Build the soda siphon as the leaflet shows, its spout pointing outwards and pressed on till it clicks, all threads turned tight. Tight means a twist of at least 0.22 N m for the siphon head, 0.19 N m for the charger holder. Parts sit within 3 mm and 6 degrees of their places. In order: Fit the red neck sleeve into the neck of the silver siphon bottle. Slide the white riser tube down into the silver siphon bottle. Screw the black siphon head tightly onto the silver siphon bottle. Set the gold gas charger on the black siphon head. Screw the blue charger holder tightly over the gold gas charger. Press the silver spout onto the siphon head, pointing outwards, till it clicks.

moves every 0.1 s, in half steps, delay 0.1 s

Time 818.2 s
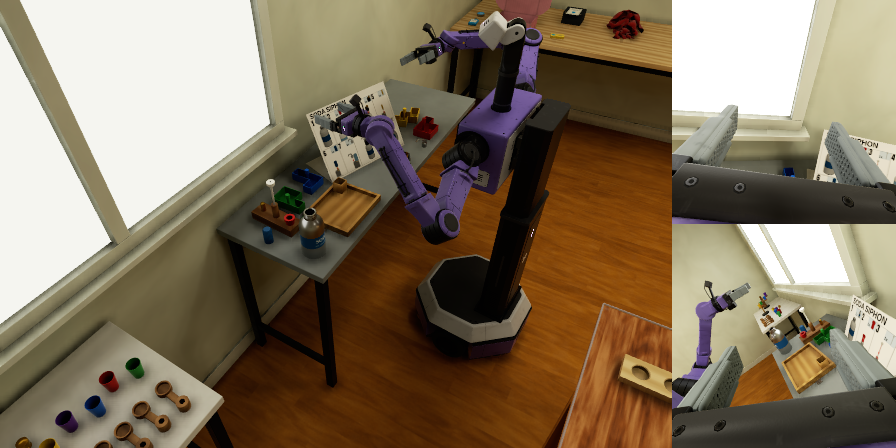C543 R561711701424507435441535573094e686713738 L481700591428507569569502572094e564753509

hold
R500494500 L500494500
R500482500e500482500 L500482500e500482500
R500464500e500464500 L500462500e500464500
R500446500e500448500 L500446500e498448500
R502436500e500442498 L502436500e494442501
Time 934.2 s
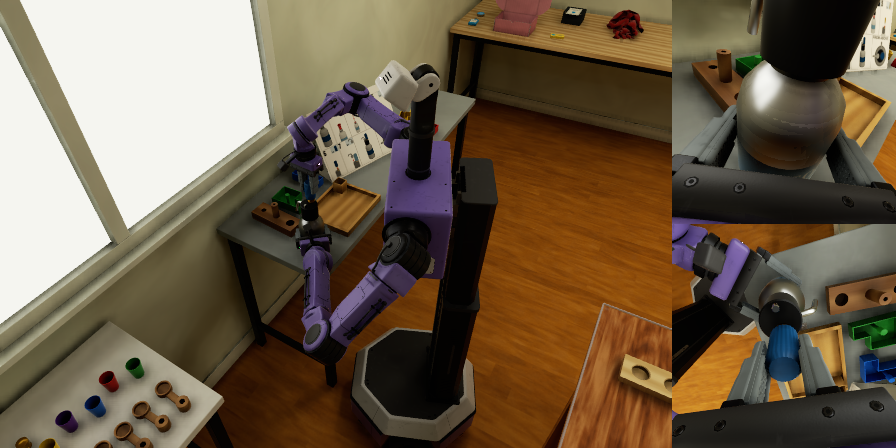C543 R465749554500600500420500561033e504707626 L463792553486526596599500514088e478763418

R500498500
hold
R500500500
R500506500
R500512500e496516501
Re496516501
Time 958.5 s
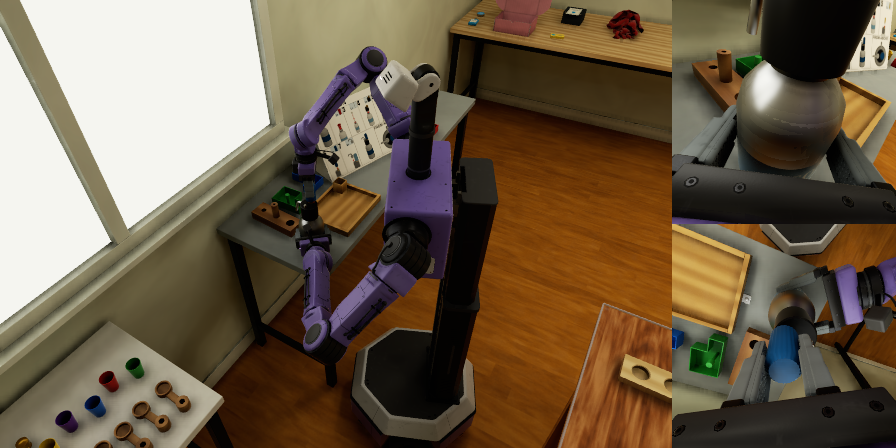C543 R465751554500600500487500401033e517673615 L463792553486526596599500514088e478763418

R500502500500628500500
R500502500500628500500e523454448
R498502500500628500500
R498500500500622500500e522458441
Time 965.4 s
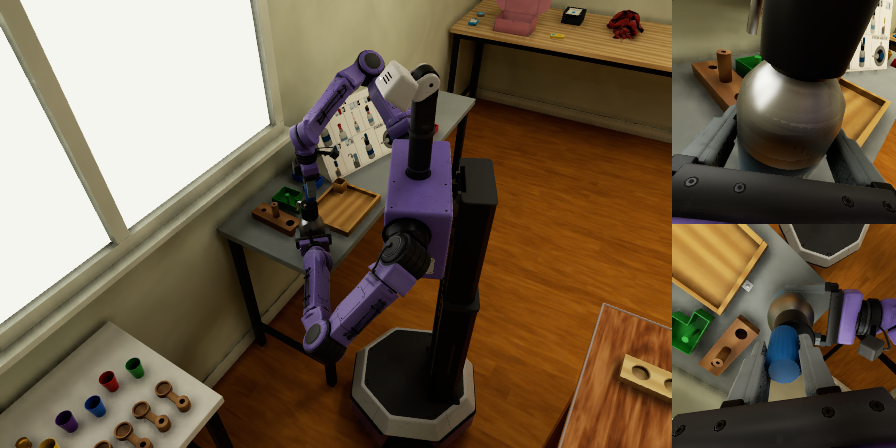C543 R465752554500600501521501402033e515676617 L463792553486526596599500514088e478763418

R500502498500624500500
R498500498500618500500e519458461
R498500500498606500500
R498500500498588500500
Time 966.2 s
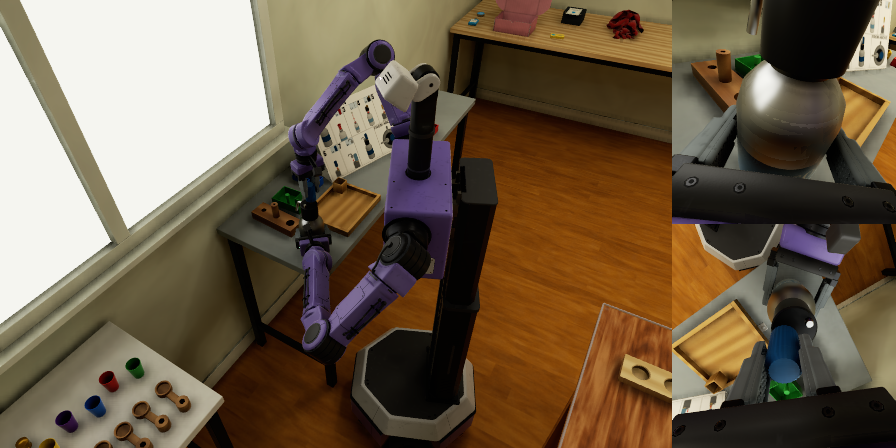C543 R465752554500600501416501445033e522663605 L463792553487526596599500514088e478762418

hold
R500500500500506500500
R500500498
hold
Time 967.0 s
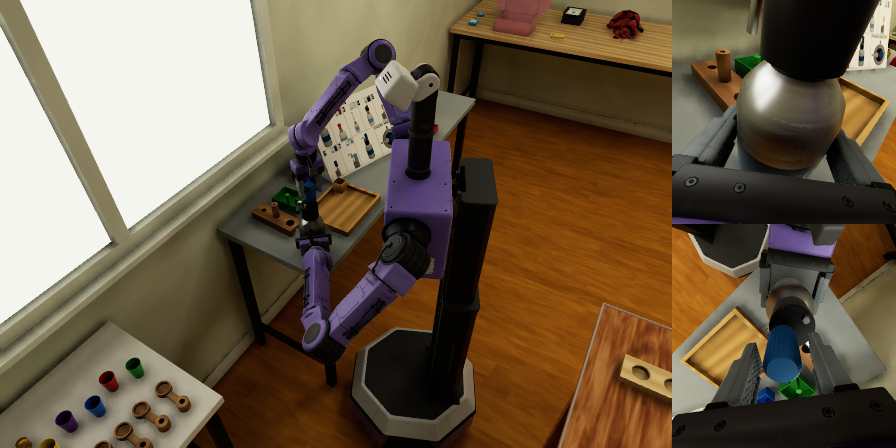C543 R465752554500600500411500455052e522662603 L463792553486526596599500514088e478763418

hold
hold
Re494514517
Re482536545
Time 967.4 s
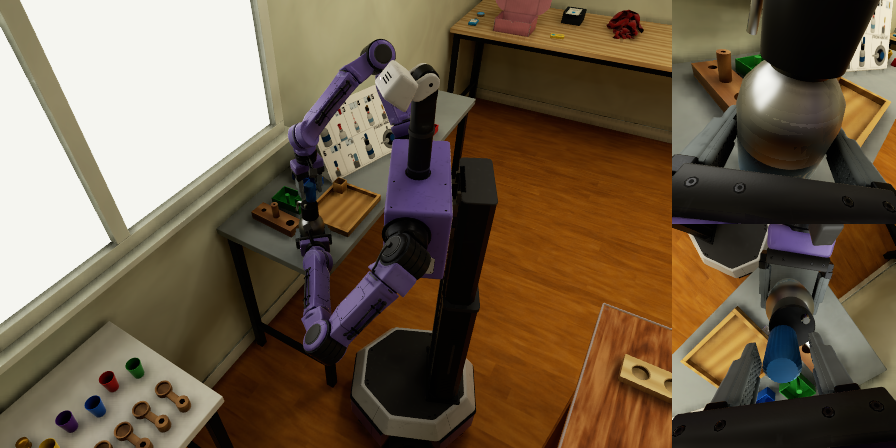C543 R465752554500600500411501455052e522662603 L463792553486526596599500514088e478763418

Re470560566
R500502502e463574571
Re463580567
Re463584559
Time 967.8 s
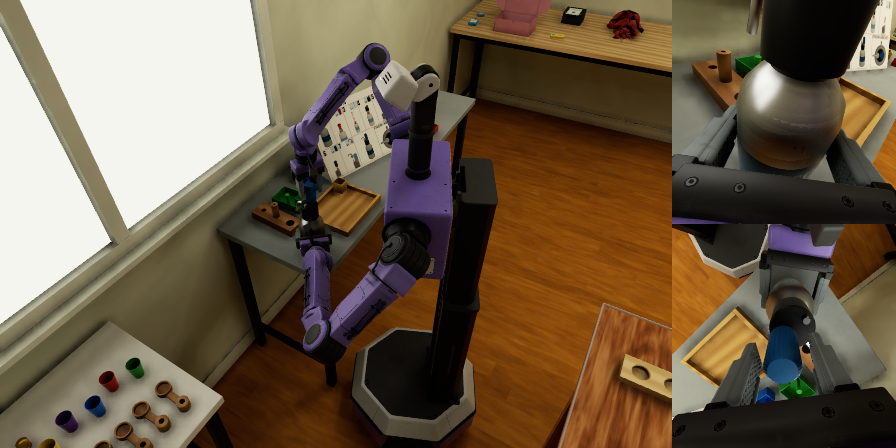C543 R465752554501600500411501455052e518670612 L463792553486526596599500514088e478763418

Re464586551
Re467586543
Re468584534
Re469584528
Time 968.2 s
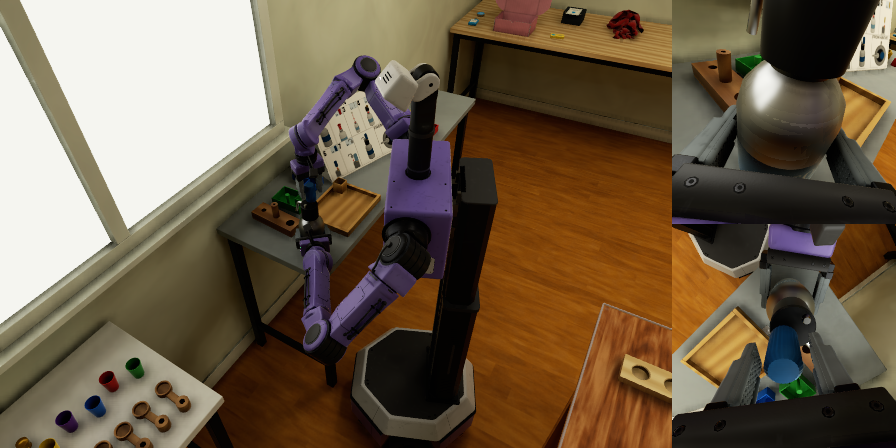C543 R465752554500600500411501455052e512684622 L463792553486526596599500514088e478763418

Re471584522
Re480564515
hold
hold
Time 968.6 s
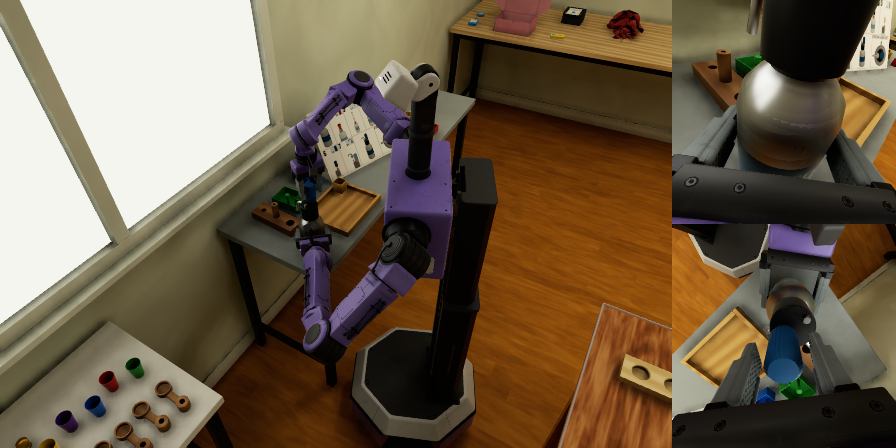C543 R465752554500600500411500455052e507698626 L463792553486526596599500514088e478763418

hold
hold
R500478500
R500454500e513460492
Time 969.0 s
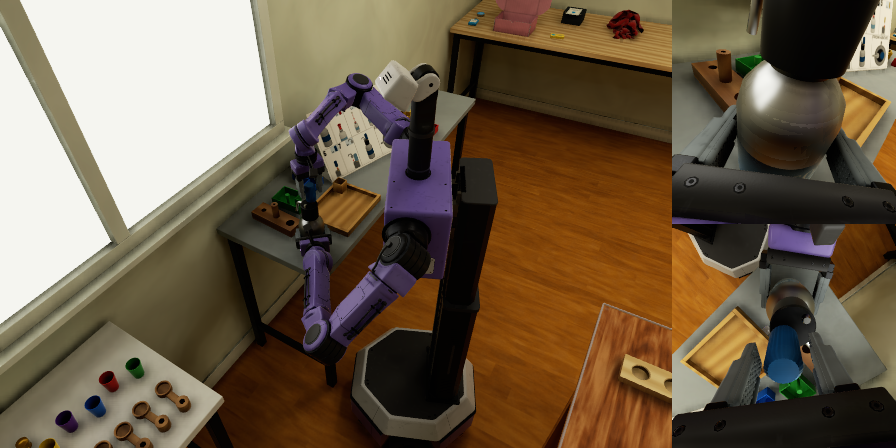C543 R465751554500600500411500455052e507699626 L463792553486526596599500514088e478763418

R500424502500498500500e526430484
R501404504500496500482e536416481
R498398512500492500500e538428485
R495406527500490500500e536454495
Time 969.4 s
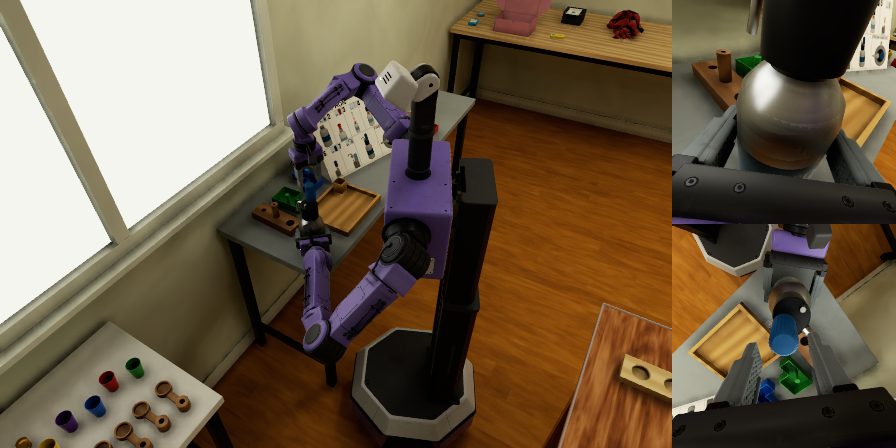C543 R465737554500600500412500453034e512687624 L463792553486526596599500514088e478763418

R492434549500486500500e534488514
R491466572500482500500e534514530
R492504594500478502500e538540545
R494532610500478502500e546558554
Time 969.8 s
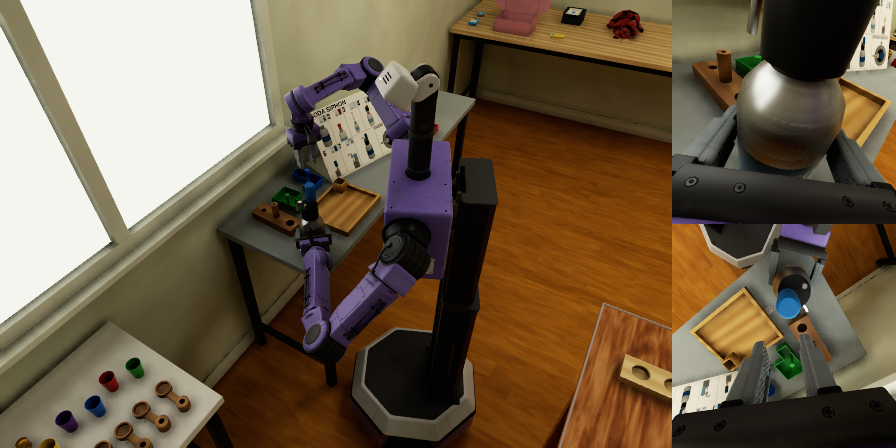C543 R463729565500600500417500444034e518688628 L463792553486526596599500514088e478763418

R499552617500478502500e554570557
R504560621502478500500e559574553
R510566618502478500500e565576548
R513568617502480500500e568572539
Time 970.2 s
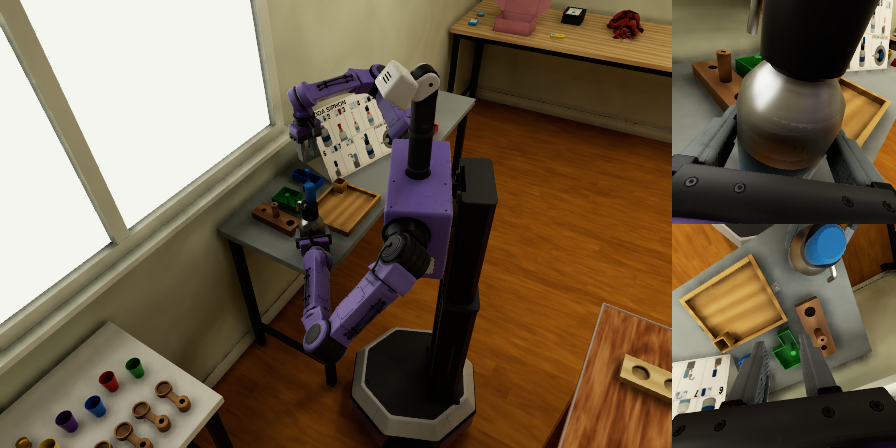C543 R463737583499600500424499435034e525697635 L463792553486526596599500514088e479763418

R517566617502480500500e571570533
R522566618502480500500
R528564617502480502500
R532562617502480502500
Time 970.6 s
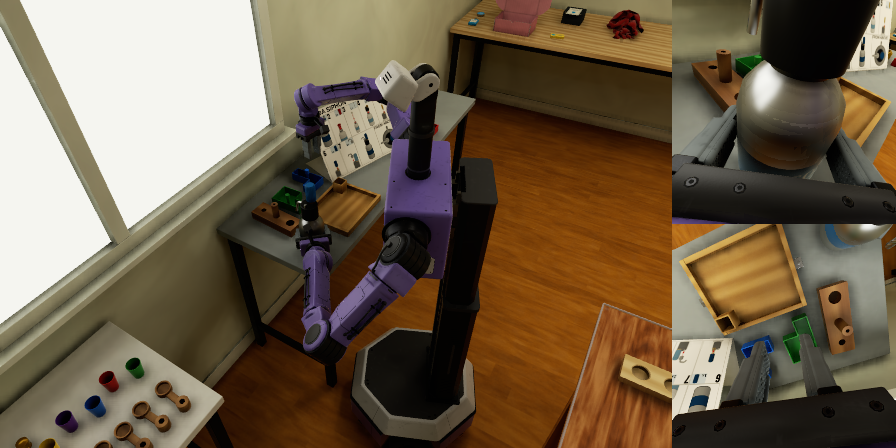C543 R466748604499600500433499426034e538710642 L463792553486526596599500514088e478763418

R536558616502482500500
R540556616502482500500
R545552615502482500500
R552548616502482500500
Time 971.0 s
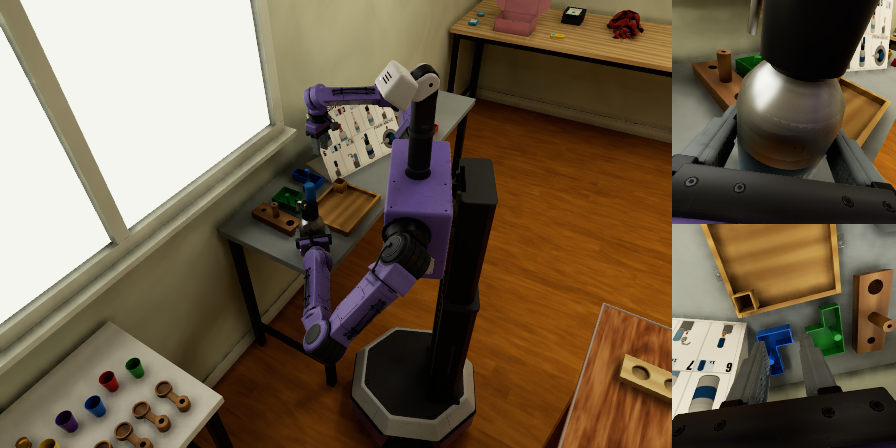C543 R472759624499600500442499419034e552719643 L463792553486526596599500514088e479763418

R556544616502480500500
R560542615500480500500
R565538612500482500500
R571534610502482500500
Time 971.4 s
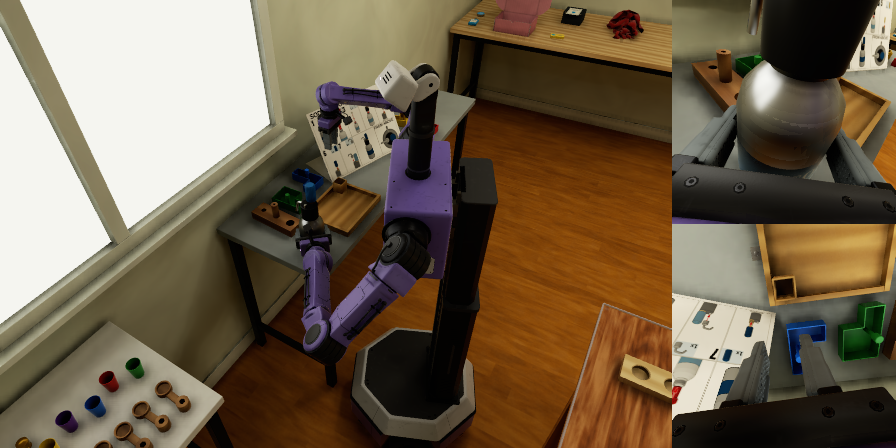C543 R482766644498600500452499412034e564727642 L463792553486526596599500514088e478763418

R577530609502482500500
R581526606502482500500
R584524602502484500500
R590520599502484500500
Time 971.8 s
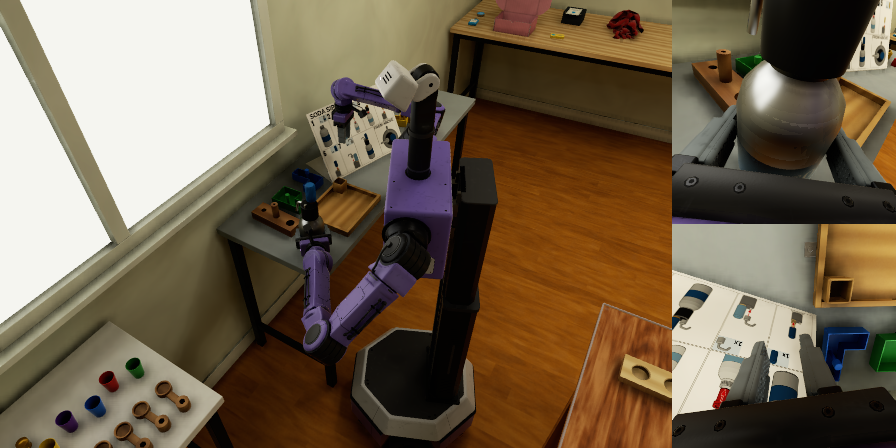C543 R495772663498600500462499408034e573734638 L463792553486526596599500514088e478763418

R593518595502484498500
R599516592502484498500
R602514587502486500500
R606514583502486500500
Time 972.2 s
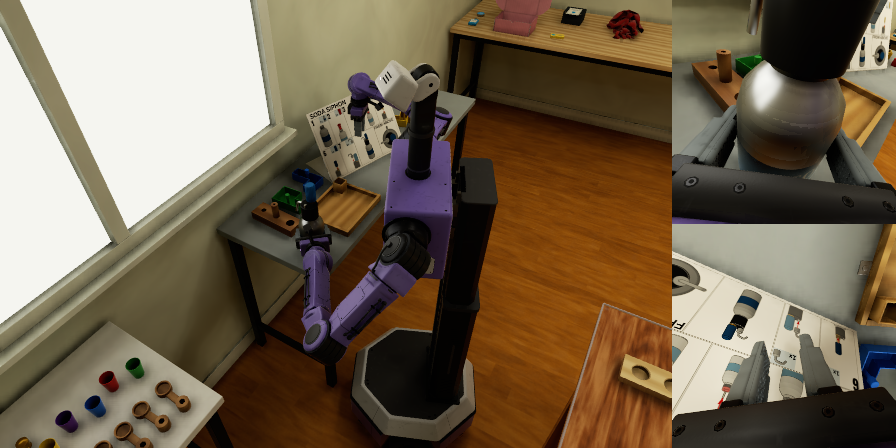C543 R514776681499600500472500404034e581740633 L463792553486526596599500514088e478763418

R609514578502486500500e516530482
R613512574502486500500e512530482
R616514569502488500500e508528485
R620514565502490498500e504524487
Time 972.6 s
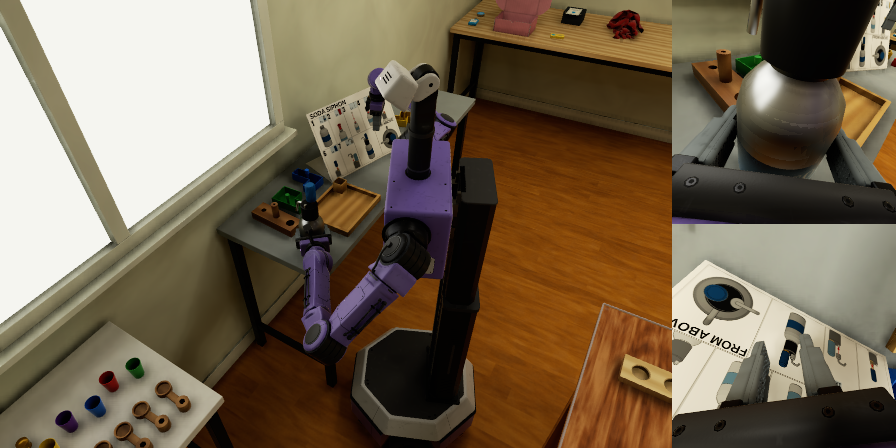C543 R531778693499600500479500402034e583744631 L463792553486526596599500514088e478763418

R620516557502490498500e503522490
R622520552502490498500e501520490
R623522546502490500500e501518492
R625526542502492500500e497516494
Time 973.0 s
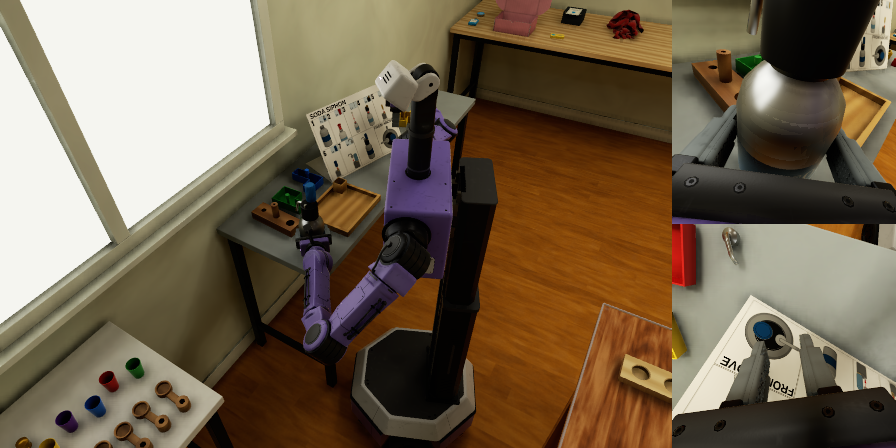C543 R552781703499600500485500401034e584748628 L463792553486526596599500514088e479763418

R622528534502492500500e497514496
R615530527502494498500e500506498
R593526520502496498500e502500500
R568520513502496498500e502498500
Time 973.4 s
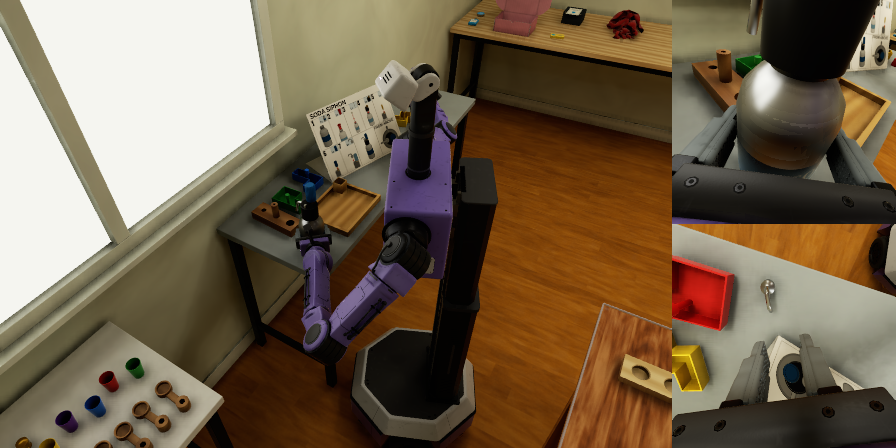C543 R573787708499600500490500401034e583750627 L463792553486526596599500514088e479763418

R540510509
hold
hold
hold
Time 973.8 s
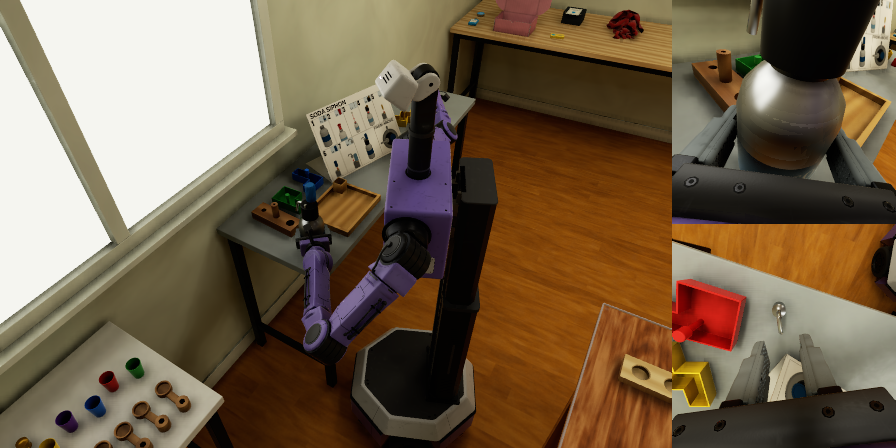C543 R580789710500600500491500400034e584750627 L463792553486526596599500514088e479763418

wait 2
R502514502500504500500
R506532503500508500500
R511554505500512500500
R513566506500512500500
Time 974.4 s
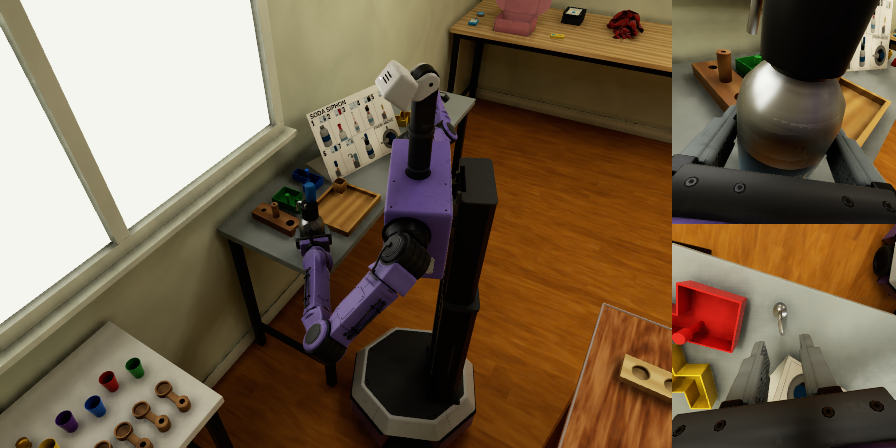C543 R580791710500600500490500401034e584750627 L463792553486526596599500514088e479763418

R513566504500510500500e490514499
R508560503500508500500e490514499
R504552501e492514497
R502546500e494512499
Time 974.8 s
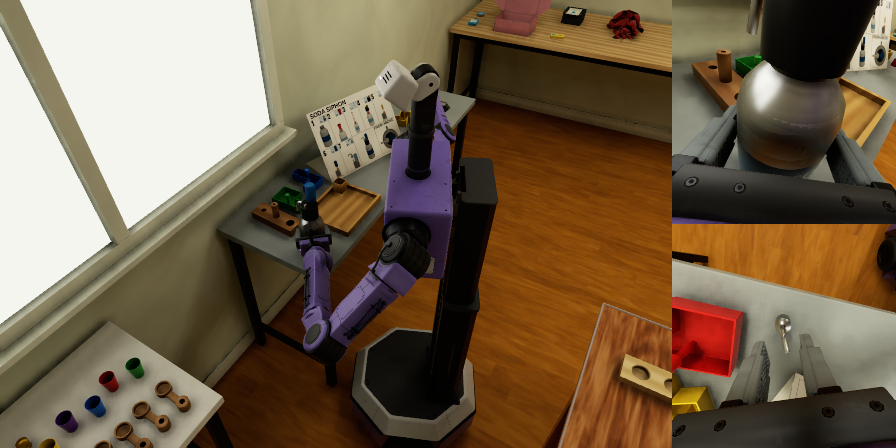C543 R582803711500600500483500402034e582752627 L463792553486526596599500514088e478763418

R502542500
R500536500
R500524500
hold
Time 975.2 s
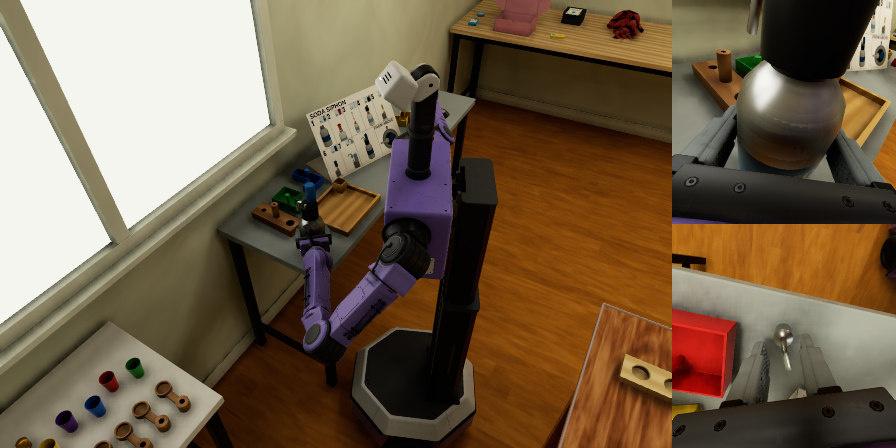C543 R582810711500600500482500402034e581754627 L463792553486526596599500514088e478763418

hold
R500500500500500502466
hold
hold
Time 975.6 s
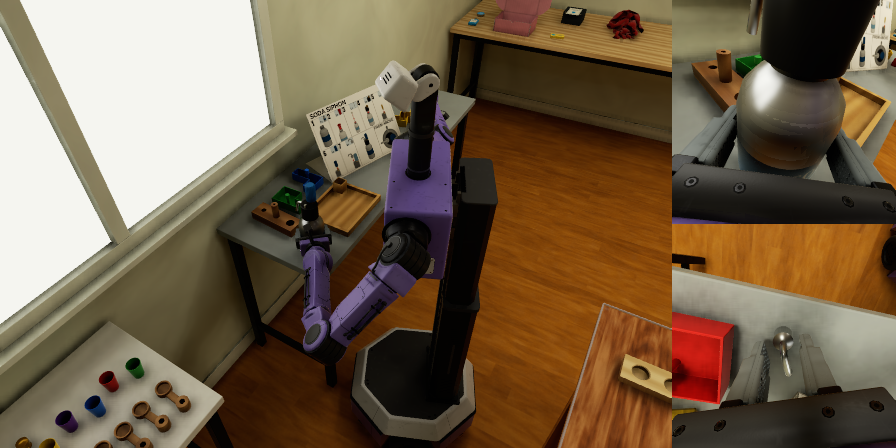C543 R582811711500600500482500402029e581754627 L463792553486526596599500514088e478763418

hold
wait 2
R500480500
R500460500
R500436500e508488501
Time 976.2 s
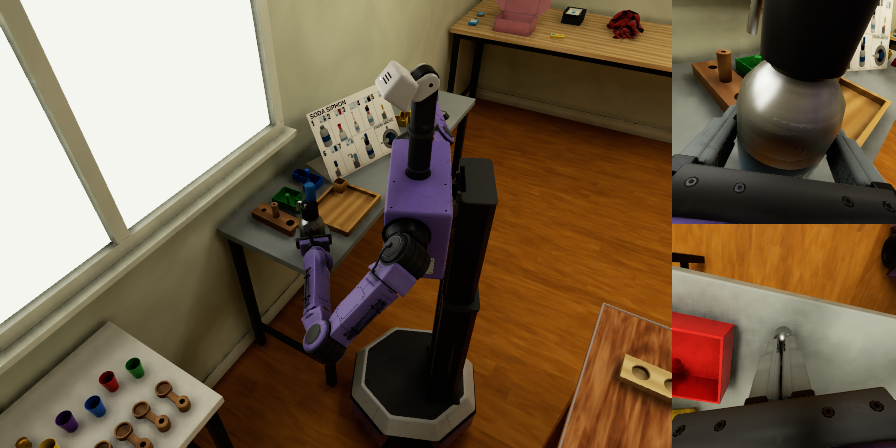C543 R582809711499600500482500402006e582753627 L463792553486526596599500514088e478763418

R500420498e506486503
R496404497500498500500e507482505
R487392494498494500500e507476507
R465392482498490502500e509482505
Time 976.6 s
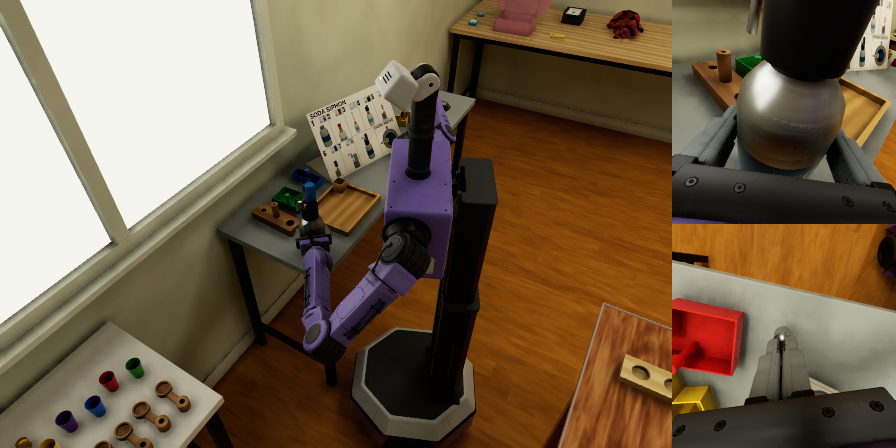C543 R582797711499600500482500402006e583751627 L463792553486526596599500514088e479763418

R440400472498486502500e514484500
R414418459499484504500e531476490
R396434449497482504500e545458486
R387452438497480506500
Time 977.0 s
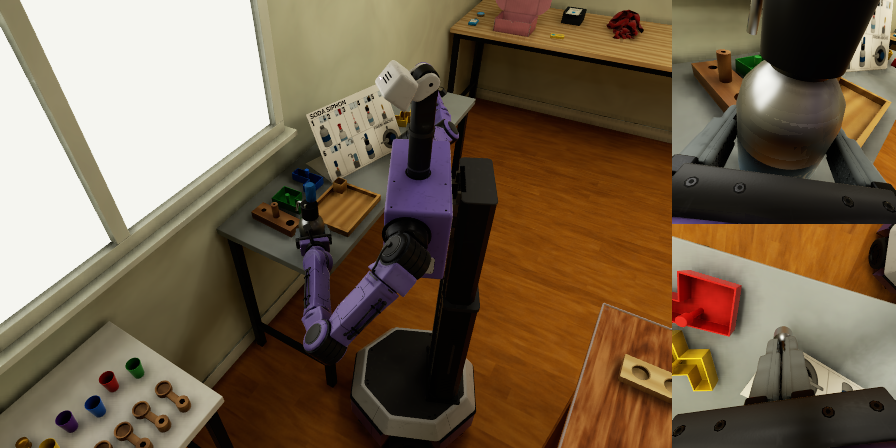C543 R573780707498600501489500401006e586748627 L463792553486526596599500514088e479763418

R380466435495482507500
R376474434495482507500
R376478434497482504500
R376482432497482504500e495486509
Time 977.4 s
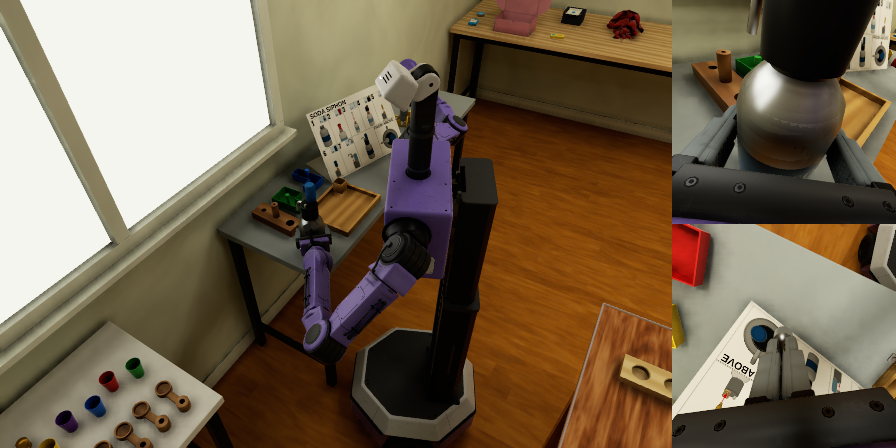C543 R554772697496600499500499400006e592742625 L463792553486526596599500514088e479763418

R378484429499482504500e488488514
R377484427499482504500e484488516
R377486427499482504500e479484521
R379484425499482504500e471482526
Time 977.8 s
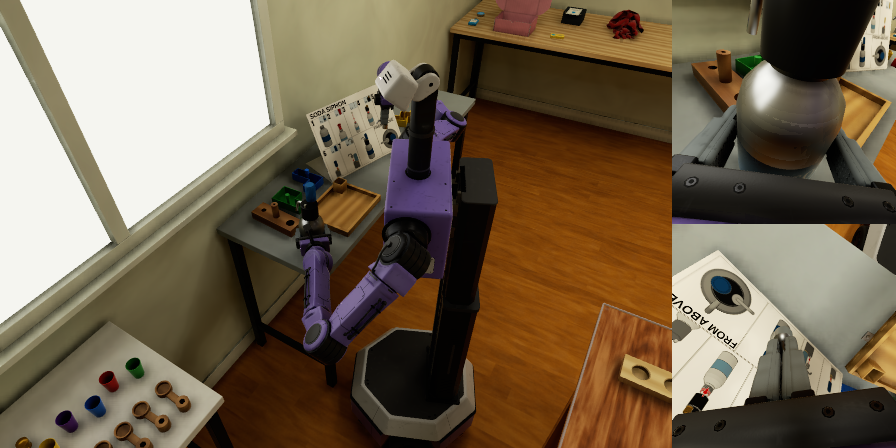C543 R533769685494600498511499401006e590740627 L463792553486526596599500514088e479763418

R379484425499480504500e463482529
R383482423499480504500
R383482423499480504500
R387480420500482502500
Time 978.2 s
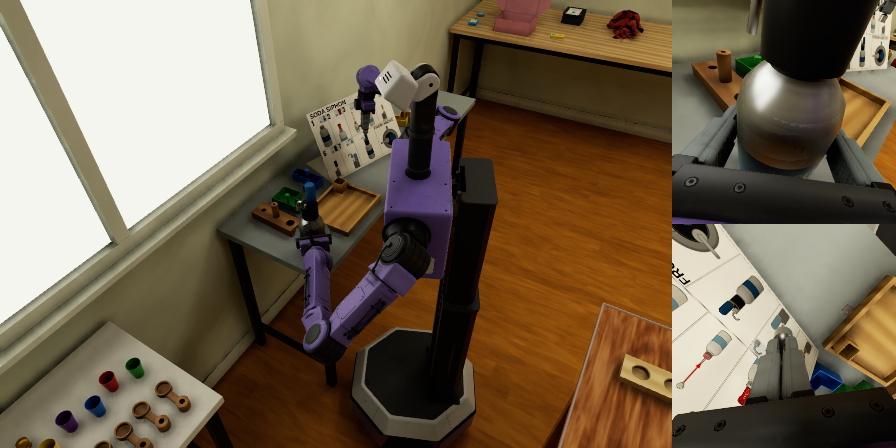C543 R512766672492600497523499403006e585736632 L463792553486526596599500514088e479763418

R388478418500480502500
R390474416500480502500
R392470415500480502500
R396466413500480502500
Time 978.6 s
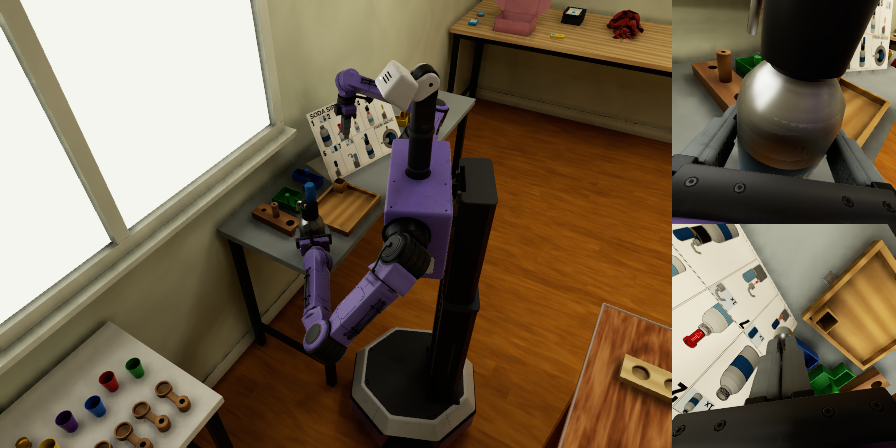C543 R492762658492600497534500406006e575730638 L463792553486526596599500514088e479763418

R401464410500478502500
R405460406500478502500
R410456403500478502500
R416452400502478502500
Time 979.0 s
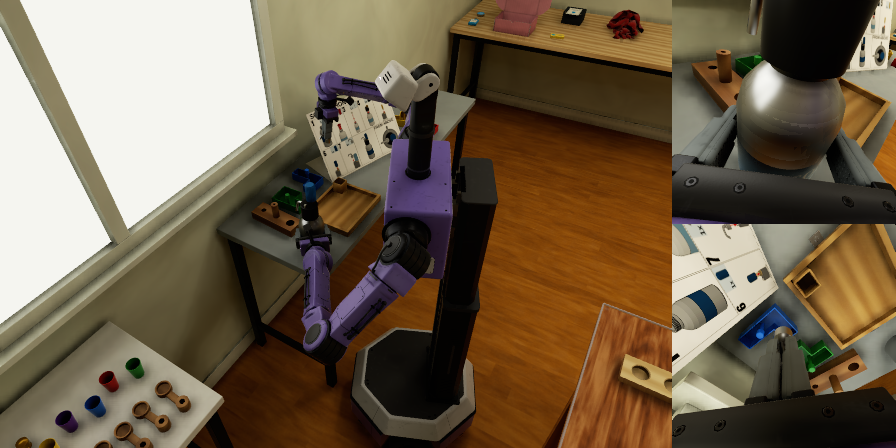C543 R473755641492600496547501412006e556721643 L463792553486526596599500514088e479763418

R424450397502476502500
R432446394502476500500
R439444389502476500500
R449444386502478500500
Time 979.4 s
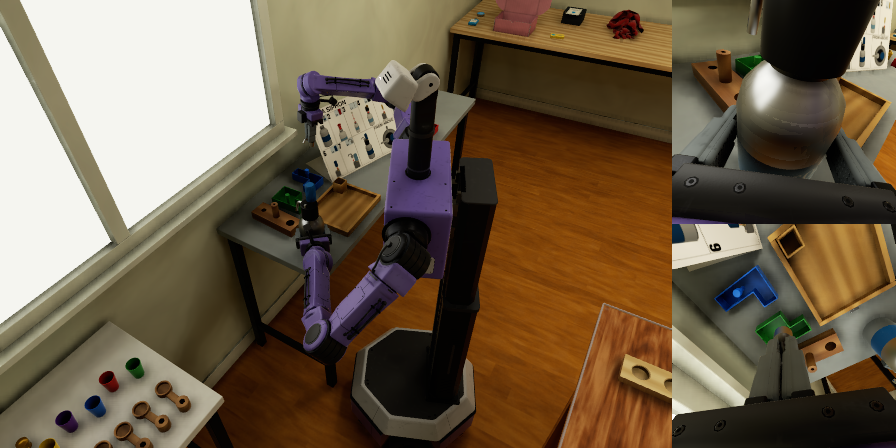C543 R461748625492600497557502418006e545715643 L463792553486526596599500514088e479763418

R458444382502478500500
R470444379500478498500
R480446376500478498500
R489452370502478498500
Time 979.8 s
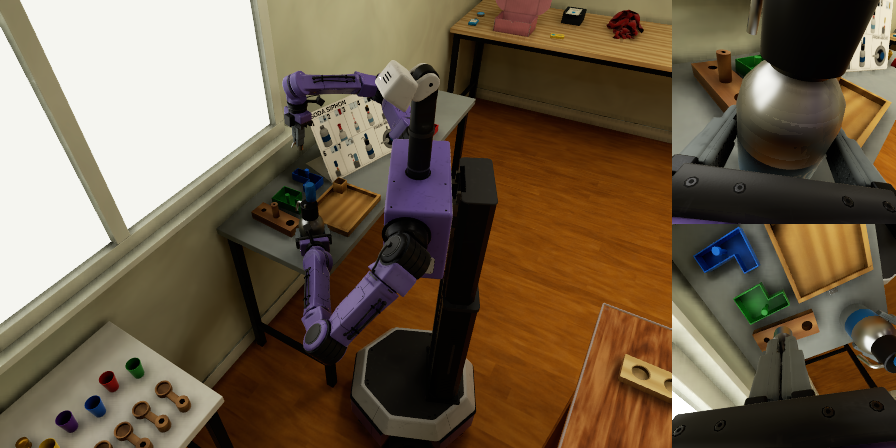C543 R453738605494600497568503427006e530706640 L463792553486526596599500514088e479763418

R499460369502480498500
R506468366501482496500e440452456
R512478365501484496500e441458453
R518490364501484496500e443462451
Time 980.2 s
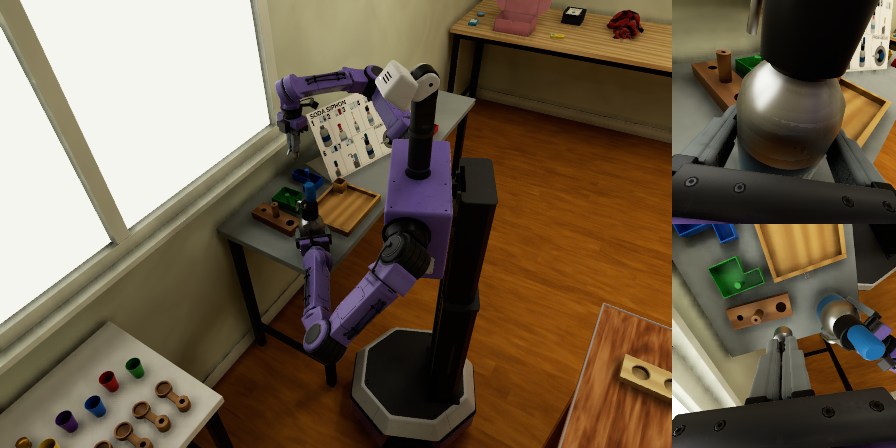C543 R452731582496600498576502436006e519696633 L463792553486526596599500514088e479763418

R523500366500486498500e445466449
R525512370500488498500e447472449
R524520380500490498500e449478448
R519522403e458486455
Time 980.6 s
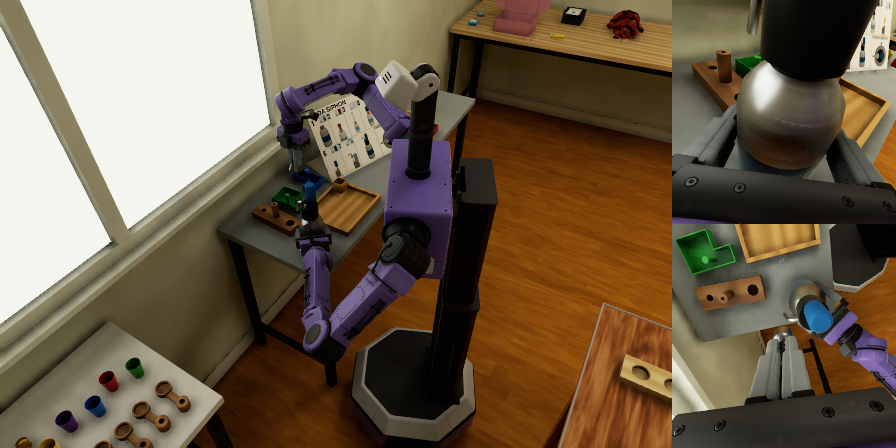C543 R456730556498600499582501443006e507688621 L463792553486526596599500514088e479763418

R515518427498496498500
R509512459
hold
hold
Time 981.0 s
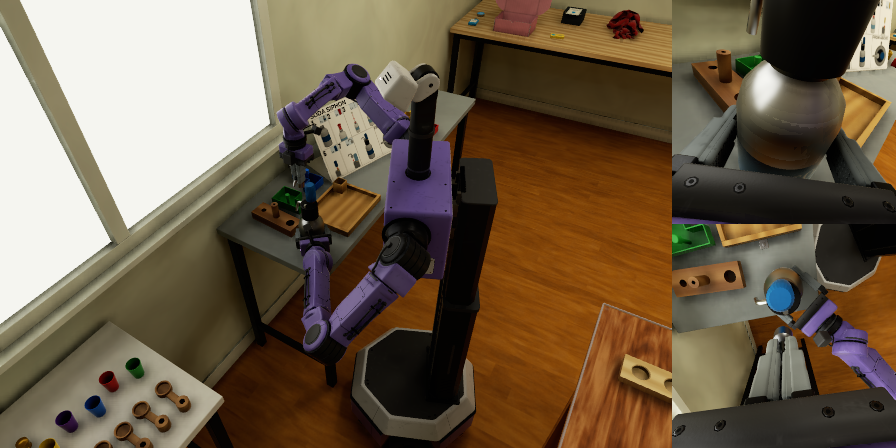C543 R458733545499600499584500445006e503687616 L463792553486526596599500514088e478763418

hold
hold
hold
R502516502500498500500
R503532504
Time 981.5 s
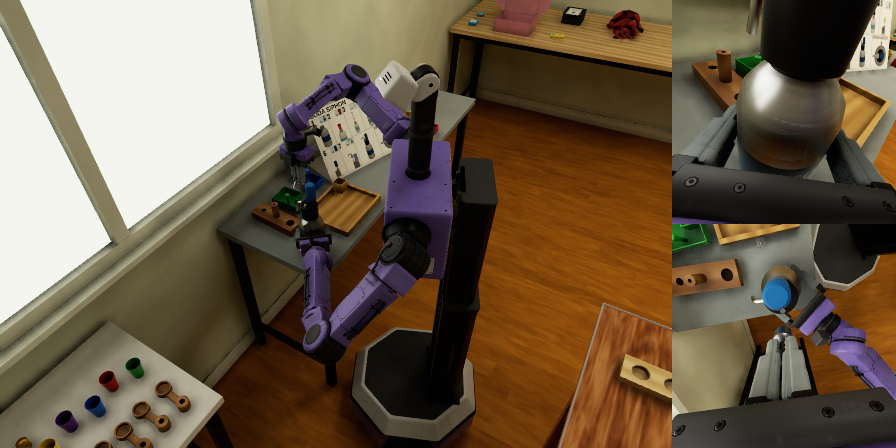C543 R458733544499600498584500445006e503687616 L463792553486526596599500514088e478763418

R505550505500498500500
R505560505500498502500
R505562505e492534515
R504558503500498502500
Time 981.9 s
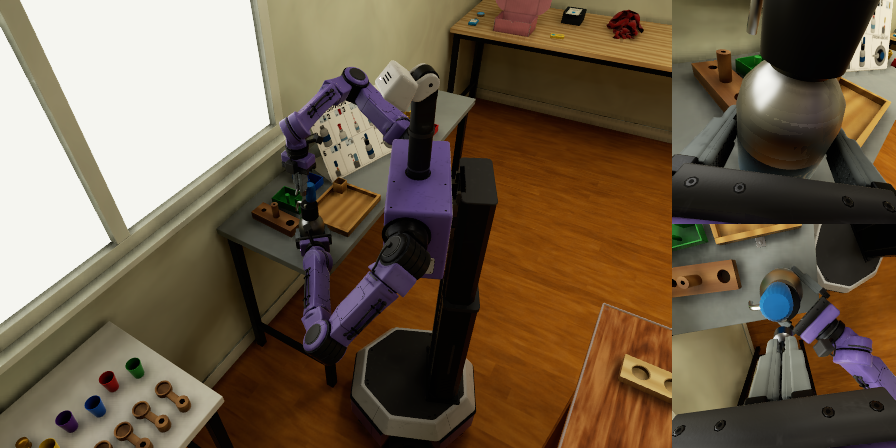C543 R459742545498600499584501446006e502690618 L463792553486526596599500514088e478763418

R502548502500498500500
R502538502
R500522500
hold
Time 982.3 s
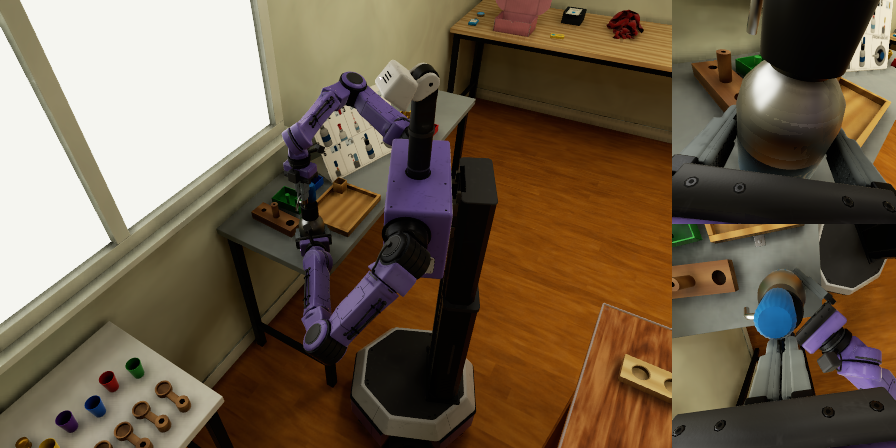C543 R460750545498600499585501447006e501695620 L463792553486526596599500514088e479763418

R500502500
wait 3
R502500500
R502502500
R502510500
R500516500
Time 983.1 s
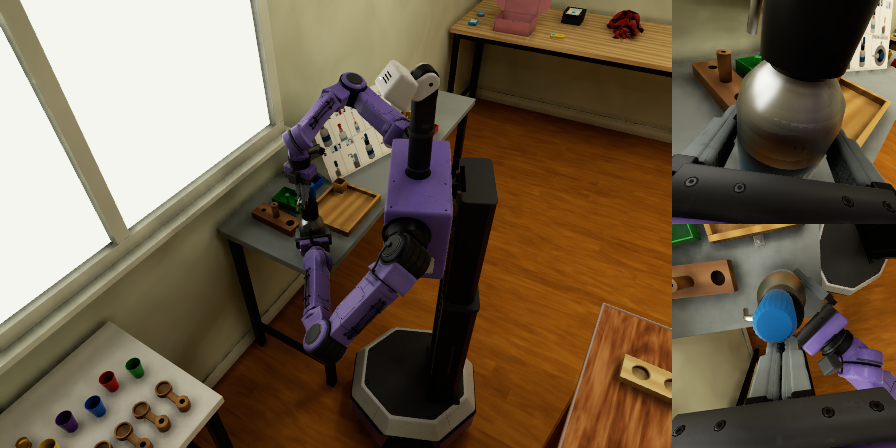C543 R460751545498600499585501447006e501696620 L463792553486526596599500514088e479763418

R500520500
R500520500
hold
R500508502
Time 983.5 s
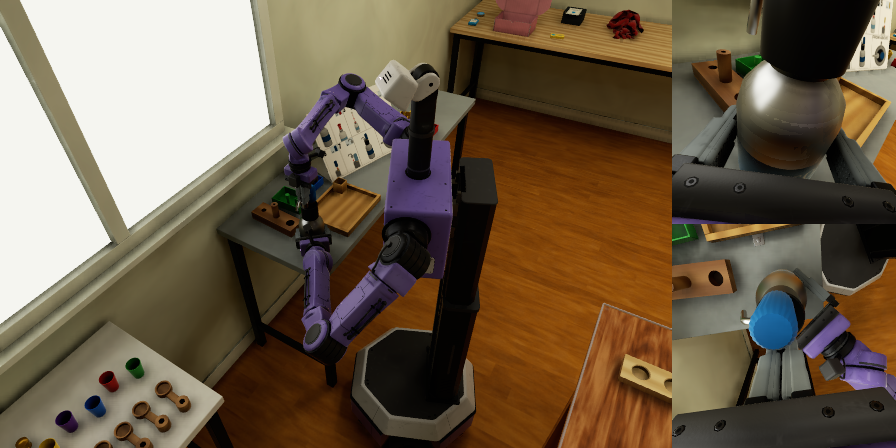C543 R460754545498600499585501447006e500697620 L463792553486526596599500514088e479763418

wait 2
R500510502
R500514502
R500520502
R500524502e494518501
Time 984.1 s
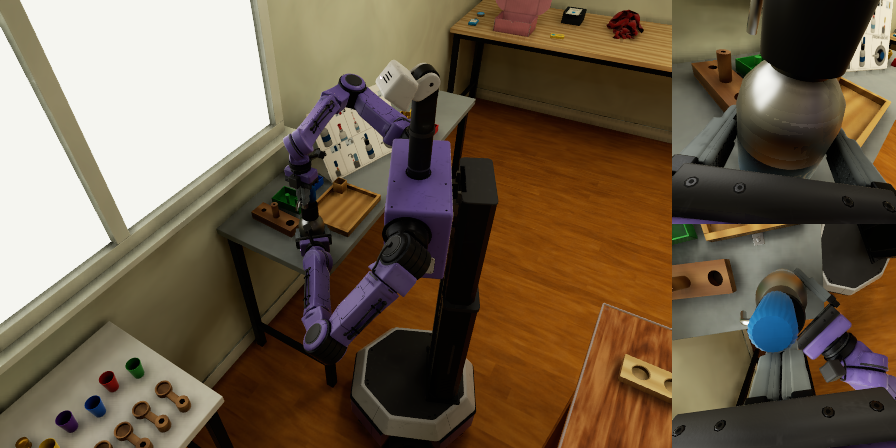C543 R460755545498600498585501447006e500697620 L463792553486526596599500514088e478763418

R500528502
R500530502
hold
R503532504
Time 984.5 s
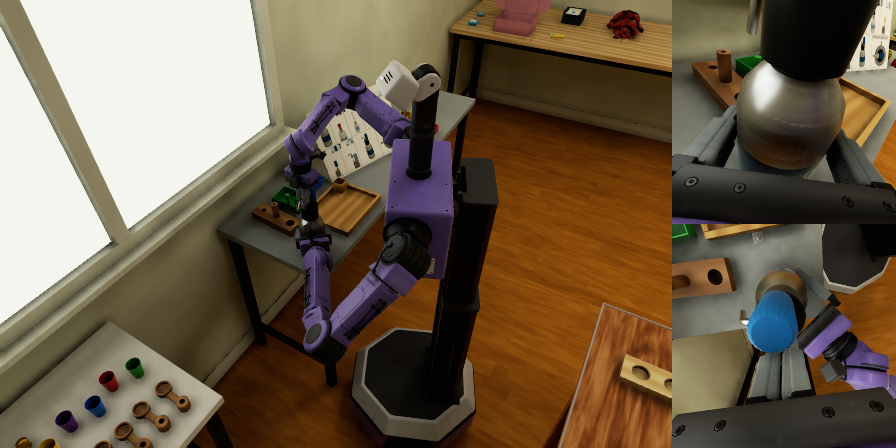C543 R460755545497600498585501447006e500698620 L463792553486526596599500514088e478763418

hold
hold
hold
R503520504
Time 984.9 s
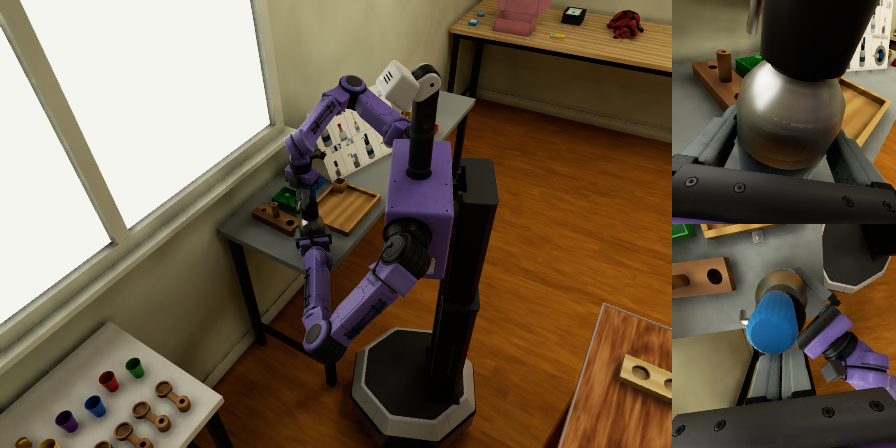C543 R460755545497600498585501447006e500698621 L463792553486526596599500514088e478763418

R503510504
R503502504
R502494502
R502492502
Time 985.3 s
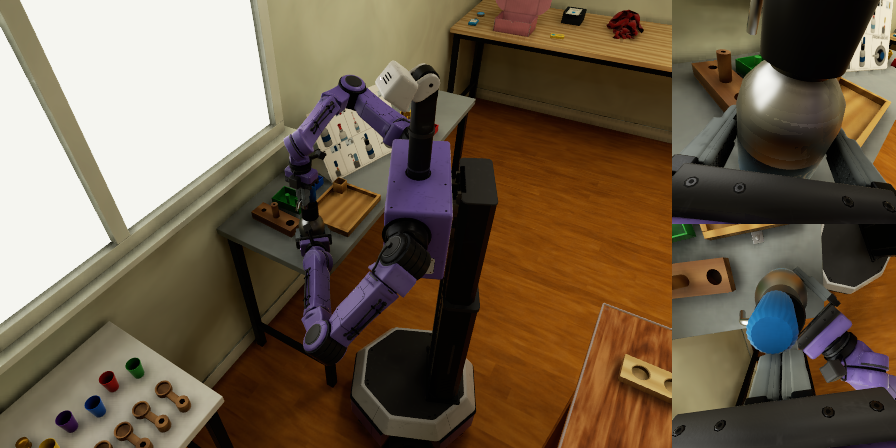C543 R460755545498600498585501447006e501698621 L463792553486526596599500514088e478763418

hold
hold
hold
hold
R500494500502500500528 L500502498500500500510
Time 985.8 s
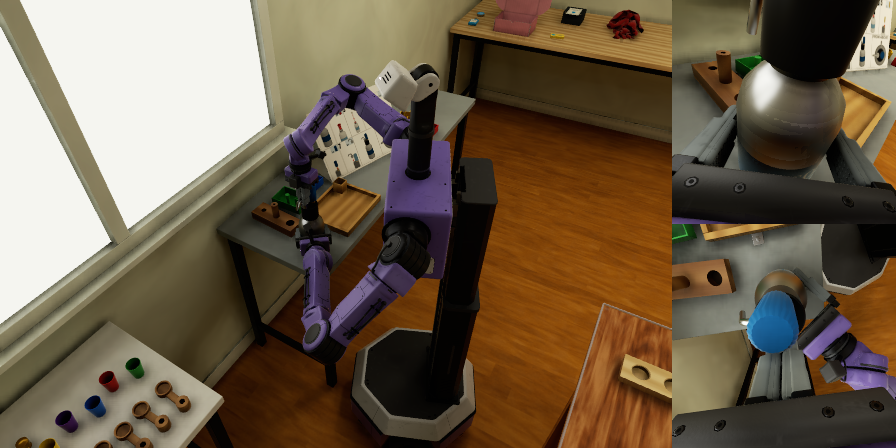C543 R460755545498600498585501447006e501698620 L463792553486526596599501514088e478763418

hold
hold
L502500500
hold
